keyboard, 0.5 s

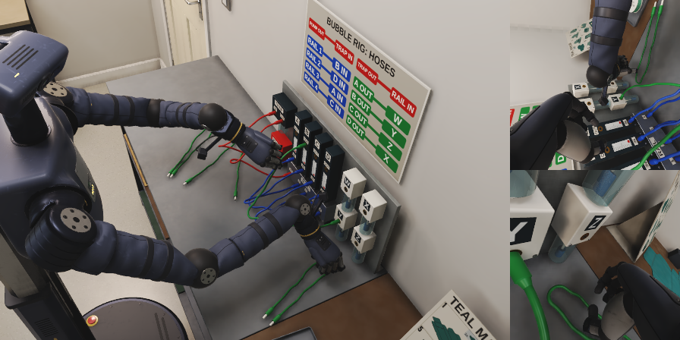R 205 1117 718, 0 100 -1, 76 0 -65, 10, tips 17 29 106, 18 65 108, 6 43 73, -10 41 64, -22 39 58. L 58 872 905, 61 68 40, -55 0 84, 11, tips 15 -28 124, 15 -66 125, 6 -43 74, -10 -40 66, -21 -39 59. Base. Camera 1157, 0 71 71, 100 0 0

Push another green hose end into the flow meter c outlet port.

R> d6 f6 w4 x2 thumb 0 2 0 index 0 -2 -1 L> x1
